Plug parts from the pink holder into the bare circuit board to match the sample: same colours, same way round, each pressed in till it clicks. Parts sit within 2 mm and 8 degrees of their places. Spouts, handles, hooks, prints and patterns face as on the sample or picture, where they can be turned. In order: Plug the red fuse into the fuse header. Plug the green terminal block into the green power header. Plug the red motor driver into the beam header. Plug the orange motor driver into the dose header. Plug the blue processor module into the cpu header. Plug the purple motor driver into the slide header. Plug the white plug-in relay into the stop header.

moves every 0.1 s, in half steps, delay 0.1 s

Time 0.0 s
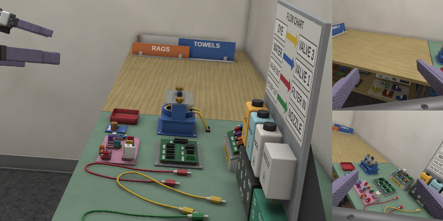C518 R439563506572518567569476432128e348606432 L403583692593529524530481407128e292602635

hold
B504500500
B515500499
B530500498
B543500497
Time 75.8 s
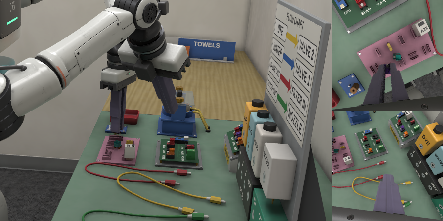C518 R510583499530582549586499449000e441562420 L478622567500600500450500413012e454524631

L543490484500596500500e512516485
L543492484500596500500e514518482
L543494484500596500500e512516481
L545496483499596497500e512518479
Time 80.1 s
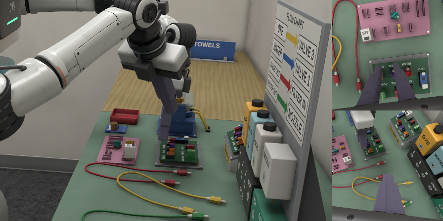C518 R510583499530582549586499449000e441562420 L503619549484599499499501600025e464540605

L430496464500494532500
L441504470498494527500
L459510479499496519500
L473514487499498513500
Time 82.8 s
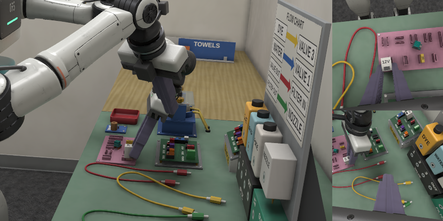C518 R511584500530581550587499450000e442562420 L489628542463593498496500600019e464550597

R510516534508488497500 L509466506500470500500
R514518542510486495500 L517466511499442502500
R517520550511486494500 L526472517499422502500
R520520557511484494500 L533480519500410500500e492478581
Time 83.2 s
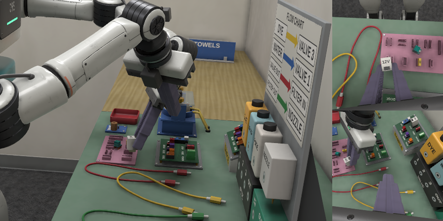C518 R513587507527578557590500457000e444567424 L492622544465593487466500594019e464546608

R520520557512484496500 L535484520500406500500e485476582
R520520557512484496500 L534488522500406500500e479476580
R520520557512484496500 L536492523500406500500
R520518559512484496500 L539492522500404500500
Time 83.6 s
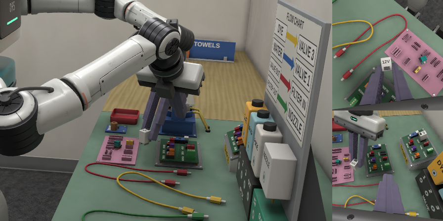C518 R518592522521570568596501471000e450572432 L501619549485593467409500541019e460541625

R520520559512484496500 L538494524499404502500
R520520557512486496500 L538496524499406502500
R520522557512486496500 L540498524500406500500
R521522556512486496500 L539500522502406501500
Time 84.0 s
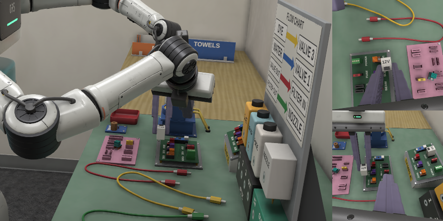C518 R522596533514564575598500481000e455577442 L508618554507593464402500480019e455534633

R521522556512486498500 L538502524502404501500
R520522553512486498500 L538504524500404500500e504448467
R516520547510488497500 L540506524500404500500
R513518537507490498500 L538508524500406500500
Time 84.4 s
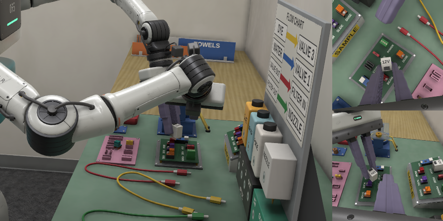C518 R527601545506557582600500492000e459579454 L516618559529593478439500421019e456524627

R512516530506492500500 L535512520501414498500
R508514523504494500500 L529516518501426498500e518512453
R507512516503496499500 L519518512500454500500e514524475
R505510510 L509516506500480500500e508520490
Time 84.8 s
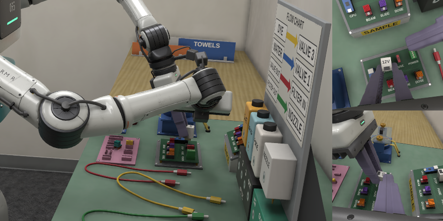C518 R529604551501553585600500498000e461579461 L523622563536593498494500400019e459525618

R502506505 L503508503e503508497
hold
hold
L500500500
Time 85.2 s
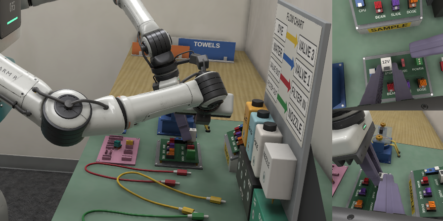C518 R529606552501553585600500499000e461579462 L524623563537593500498501400019e460526617

R499504504
R499516523 L500502500
R498528542 L500506500498500499500
R496532548 L502508501
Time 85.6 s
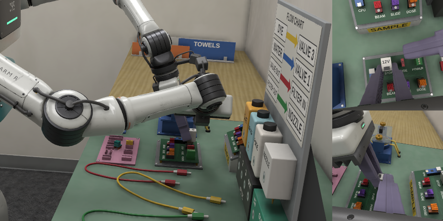C518 R529610558501553585600500499000e462580466 L524624563537593499498500400019e460527618

R496532543 L500508500
R496528531 L498508499
R497522518 L498508499
R498510510
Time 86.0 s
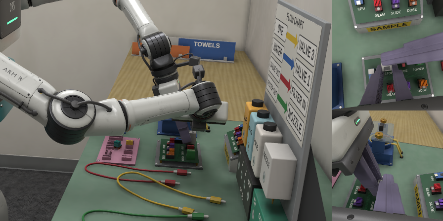C518 R528615564501553585600500499000e461582471 L524625563537593499498500400019e460527618

R501504503
hold
hold
R500504500502500501500
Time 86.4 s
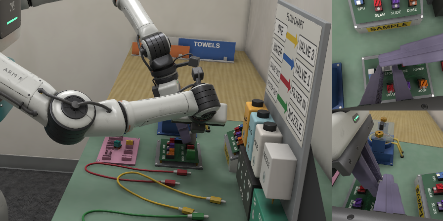C518 R528615565501553585600500499000e461582471 L524625563538593499498500400019e460527618

R500512500
R500520500
R499526497 L500506500
R497534492
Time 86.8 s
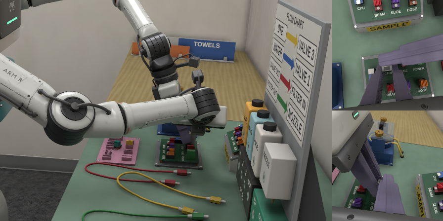C518 R528617565501551586600499499000e461583472 L524626563537593499498500400019e460528618

R495544491
R495552490 L502504501
R495558490 L502504501
R494562489
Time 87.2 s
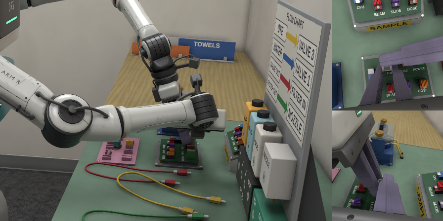C518 R528617564502548587600498498000e460584471 L524626563537593499498500400019e460529617

R493564491
hold
hold
R496538494492500503500 L502498501500500500513
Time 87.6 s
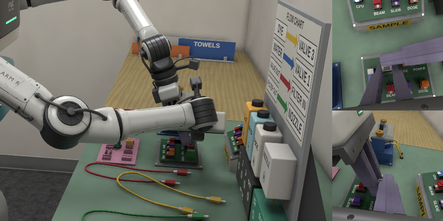C518 R528618564502547588600498498000e460585471 L524627563537593499498500400019e460529617

R499518497495500502500 L500500500
R500508500497500501500
R500498500
R497488497497502501500
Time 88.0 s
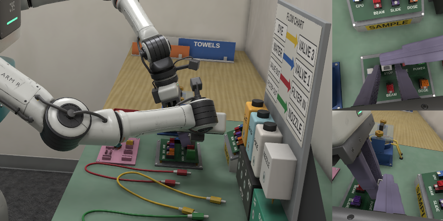C518 R528618564502547588600499498000e459585471 L524627563537593499498500400032e460529617

R495476490496504500500
R491472468494508500500
R484468448489512500500 L500498500
R475468428486514503500 L500486500
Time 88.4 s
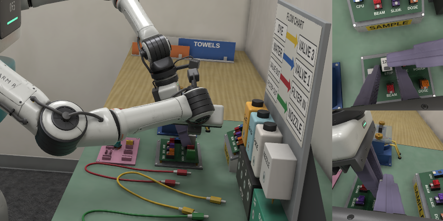C518 R526612558508551586600498492000e457585460 L524627563537593499498500400032e460528617

R470464417486516503500 L498470499
R468466412488516504500 L482456497500500496500
R468466412488516504540e467482420 L464450494498500488500
R468466412487516506540e466478427 L443452491498500482500
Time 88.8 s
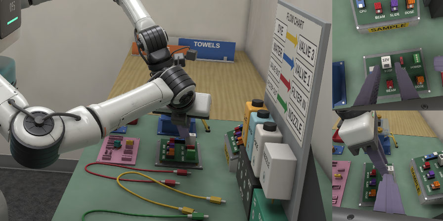C518 R519603536518561577597499478000e451581441 L519617563543590498498499400032e458522621

R468466412487516506540e467470431 L429456489500500478540
R469464415487514506540e467466437 L423462489502500479540
R471466420487514506540 L429466489501498481540
R479472438490512505540 L443472491499498487540e487470495
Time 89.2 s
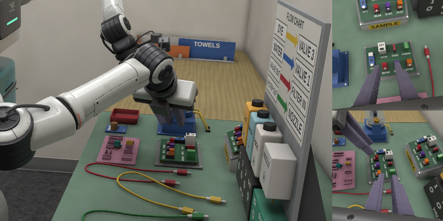C518 R513597520524568569594500467038e443574426 L504609560555583499498500400042e453512622

R484478457494506504540 L460478493499500491540
R492488477497502503540 L479488498501500496540
R498496493500500500540 L494498500500500500540
R502500501500500500532 L502502501500500500540
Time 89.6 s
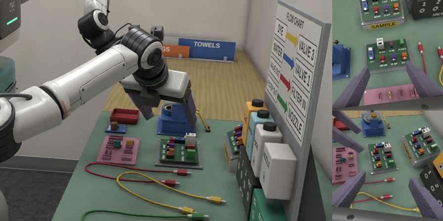C518 R511593514525570567593500464126e440571423 L499606559559581498498499400113e451509622

L502502501500500500526
L500500500
hold
hold
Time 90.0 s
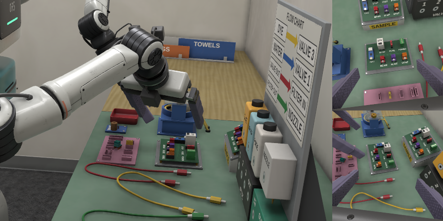C518 R511593514525570566593500464128e440571423 L499606559559581498498499400128e451509622

hold
hold
hold
hold
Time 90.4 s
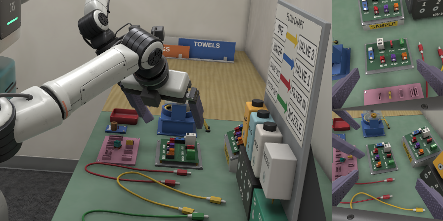C518 R511593514525570566593500464128e441571423 L499606559559581498498499400128e451509622

hold
hold
hold
hold
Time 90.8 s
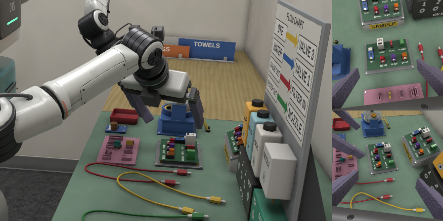C518 R511593514525570566593500464128e441571423 L499606559559581498498499400128e451509622

done
